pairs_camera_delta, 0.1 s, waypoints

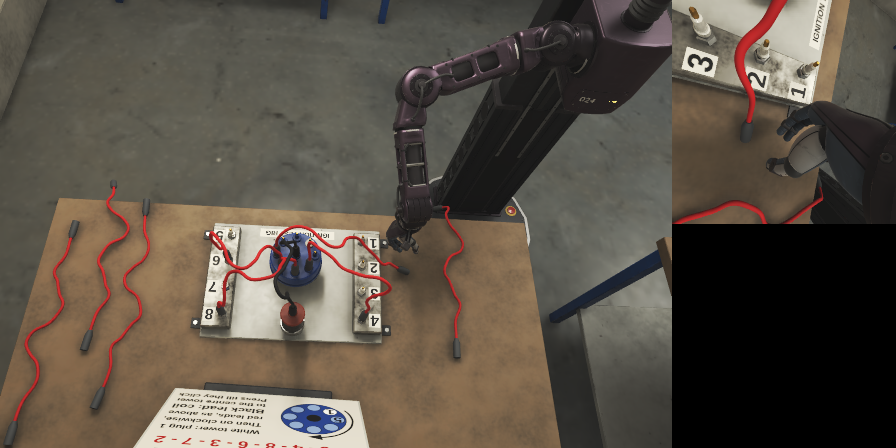R 186 64 1307, 47 60 65, -73 -16 67, 34, tips 13 16 105, 20 62 105, 5 62 106, -8 33 56, -18 33 50. Base. Camera 2069, 8 -44 -90

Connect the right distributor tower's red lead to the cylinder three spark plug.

position x=-1 y=+7 z=+4 rotation rx=+6.3 ry=+4.2 rz=+7.7 grip=+1 thumb thumb_x=+0 thumb_y=-1 thumb_z=+0 index index_x=+0 index_y=+0 index_z=+0 middle middle_x=+0 middle_y=+0 middle_z=+0 ring ring_x=+0 ring_y=+0 ring_z=+0 little little_x=+0 little_y=+0 little_z=+0 | base forward=+0 left=+0 turn_left=+0.0
